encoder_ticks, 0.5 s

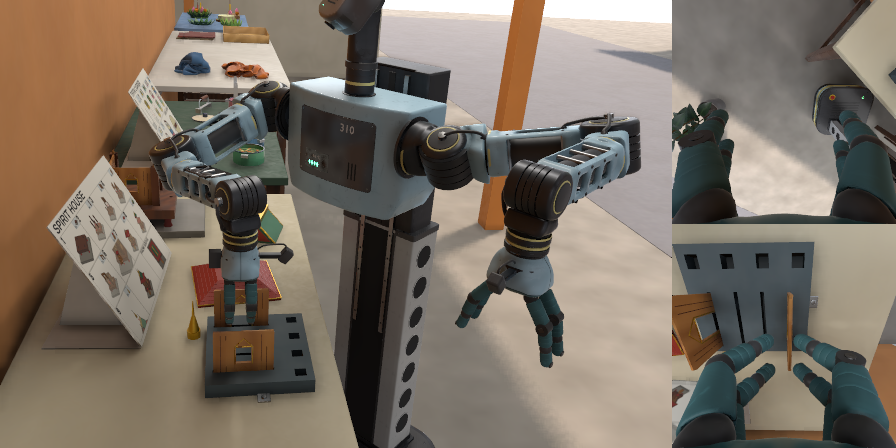R joints 72 5 -79 87 72 -99 28, 421 59 891, -1 -1 -100, 64 77 -1, 20, tips 19 -18 131, 19 18 131, -19 18 131, -19 -18 131. L joints 56 116 -53 115 -75 89 -87, 303 506 1006, 0 0 -100, 0 -100 0, 112, tips 19 66 131, 19 -66 131, -19 -66 131, -19 66 131. Torso joints 667. Base. Camera 1068 800 1500, -71 -58 -40, -65 75 6
2872,2103,1153,3033,2865,921,2370,20,19,-18,131,19,18,131,-19,18,131,-19,-18,131,2683,3370,1445,3351,1198,3061,1057,112,19,66,131,19,-66,131,-19,-66,131,-19,66,131,667,0,0,2048

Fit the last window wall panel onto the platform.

2862,2082,1142,3010,2848,943,2369,19,19,-18,131,19,18,131,-19,18,131,-19,-18,131,2683,3370,1445,3350,1199,3061,1057,112,19,66,131,19,-66,131,-19,-66,131,-19,66,131,667,0,0,2048
